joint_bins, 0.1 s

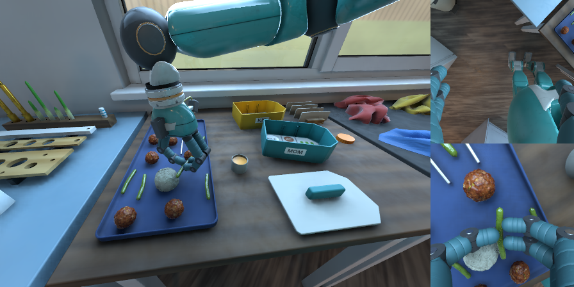R joints 67 56 -70 110 77 -86 -135, 382 -188 32, -11 -5 -99, -92 -38 12, 3, tips 0 -12 129, 12 8 131, -12 8 131. L joints 126 88 -74 121 -50 104 -24, 298 239 424, 0 0 -100, 0 -100 0, 126, tips 0 75 145, 12 -74 147, -12 -74 147. Torso joints 477. Base. Head -46 36. Camera 169 -63 266, 57 -58 -58, -72 -70 0

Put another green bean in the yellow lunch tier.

128 128 128 128 128 128 128 1 128 128 128 128 128 128 128 128 128 128 128 128 128 128 128 128 255 128 128 128 128 128 128 128 128 128 128 128 128 128 128 128
